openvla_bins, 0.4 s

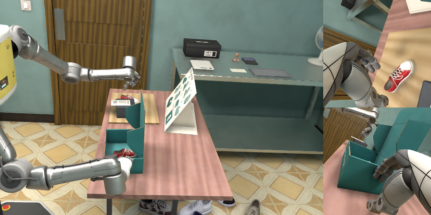R -182 282 1348, -13 48 87, 29 -82 50, 49, tips 13 18 134, 25 83 135, 6 84 135, -12 85 132. L -208 -134 1957, -41 73 55, -44 36 -82, 62, tips 12 -12 134, 25 -90 135, 7 -90 135, -11 -91 131. Base. Camera 922, 8 -89 -45

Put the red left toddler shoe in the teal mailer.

128 128 128 128 128 128 121 128 128 128 128 128 128 128 128 128 128 128 128 131 141 166 131 102 113 153 128 128 128 128 128 128 128 128 128 128 128 128 128 128 128
